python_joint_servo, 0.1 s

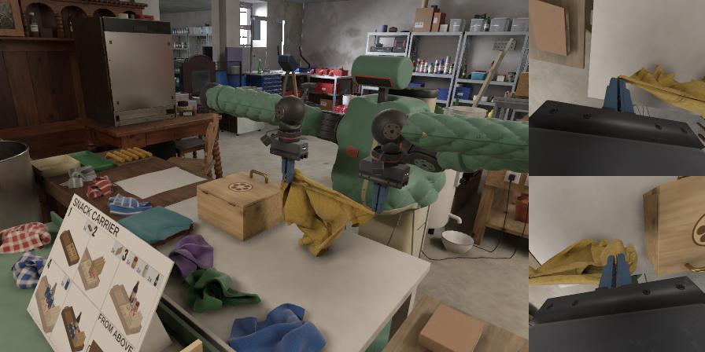R joints 106 25 -89 113 -74 91 -100, 616 61 234, 0 1 -100, 14 -99 -1, 5. L joints 133 69 -118 127 109 -91 62, 573 355 234, 0 -1 -100, 14 -99 1, 2. Torso joints 529. Camera 1325 798 616, -60 -72 -35, -77 63 2
right.servo_j([1.855, 0.443, -1.549, 1.973, -1.286, 1.590, -1.745])
right.gripper.move(0.005)
left.servo_j([2.326, 1.212, -2.058, 2.213, 1.906, -1.596, 1.085])
left.gripper.move(0.002)
torso.move(0.529)

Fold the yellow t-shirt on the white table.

right.servo_j([1.853, 0.443, -1.557, 1.975, -1.291, 1.590, -1.750])
right.gripper.move(0.000)
left.servo_j([2.324, 1.212, -2.066, 2.219, 1.894, -1.593, 1.092])
left.gripper.move(0.000)
torso.move(0.555)
